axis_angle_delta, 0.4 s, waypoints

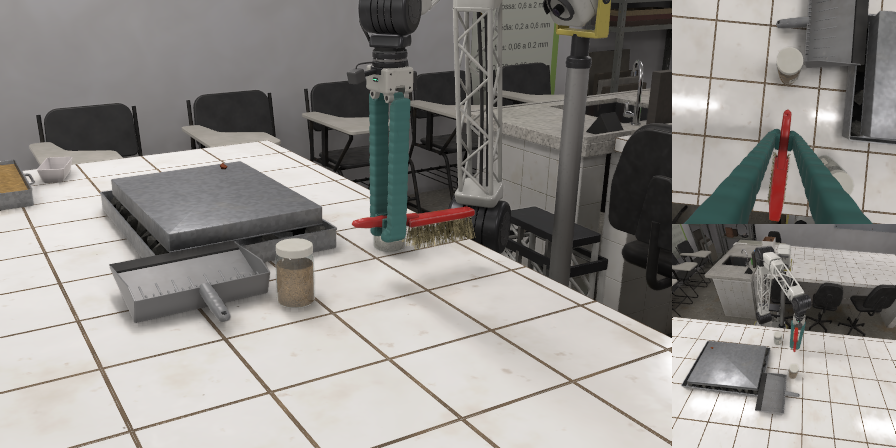R 560 396 112, 0 0 -100, 3 -100 0, 16. Camera 1247 1643 609, -40 -86 -33, -91 42 -1

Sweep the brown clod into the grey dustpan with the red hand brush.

position: 2.0 -7.1 6.2; rotation: -0.05 0.07 -1.00 4.5; gripper: 0.0
